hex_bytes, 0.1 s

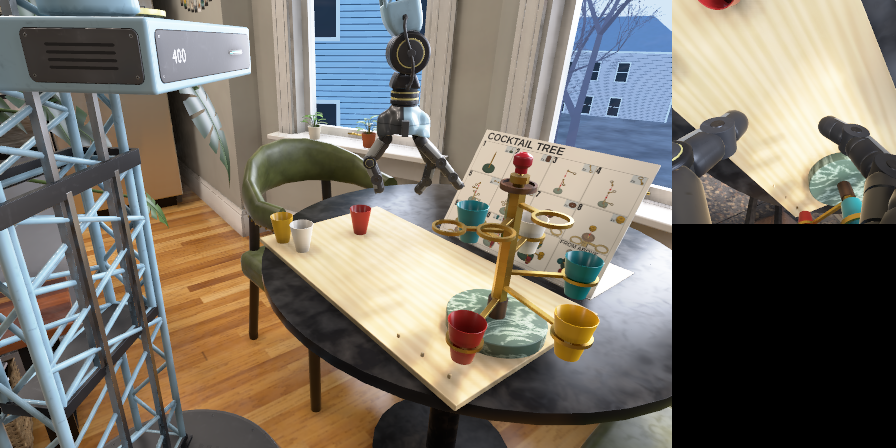R 143 319 928, 0 100 -2, 100 0 -7, 67, tips 0 -46 176, 30 125 157, 0 44 178, -30 125 157. Base. Camera 513, 0 41 91, 100 1 0

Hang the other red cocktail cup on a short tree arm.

8F17638687E68047D08F7800800800800800800800800800800800800800800800
